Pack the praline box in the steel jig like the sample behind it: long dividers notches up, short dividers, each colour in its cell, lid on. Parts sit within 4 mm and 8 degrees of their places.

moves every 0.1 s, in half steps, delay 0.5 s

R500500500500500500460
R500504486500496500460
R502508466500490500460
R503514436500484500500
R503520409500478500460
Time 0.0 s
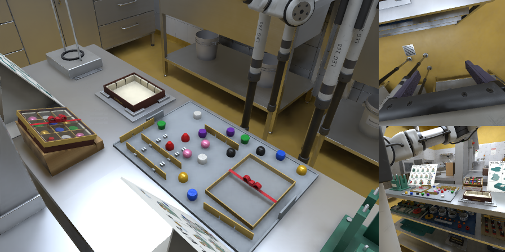C540 R468589568500600500424500565110e497549485

R504524395500472500460
R504524391500470498460
R505524389500472498500
R505524389500472500500
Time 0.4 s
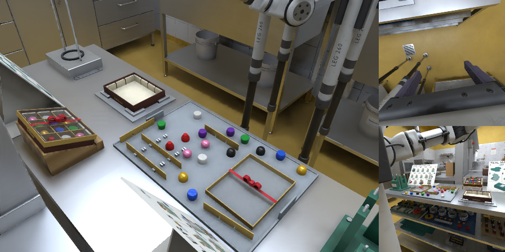C540 R469590561499600500420499559091e499550478

R505524389498470500500
R505524389498470500500
R505526389500472498500
R505526389500472498500
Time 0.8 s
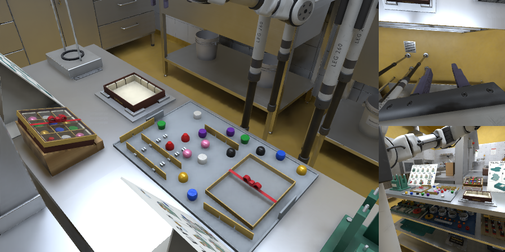C540 R470595539500600501409500542036e506552457

R505526389498472500500
R505524389498470500500
R503524389500470500500
R503524389500472500500
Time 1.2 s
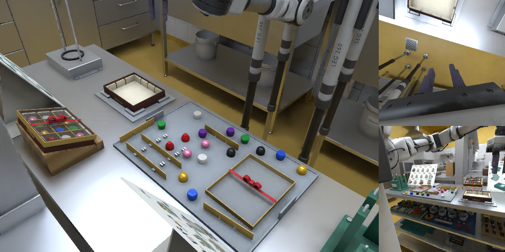C540 R471600515500600500402499522036e517555439

R504526391500472500500
R504526391498472500500
R505526389498470500500e563522464
R505524389500470500500
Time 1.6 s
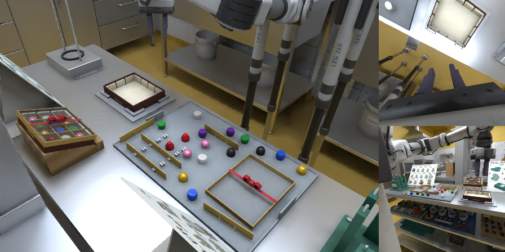C540 R472606492500600500400500500036e532558425

R505524389500472500500
R505524389498472500500
R504526391498472500500
R504526391500470500500
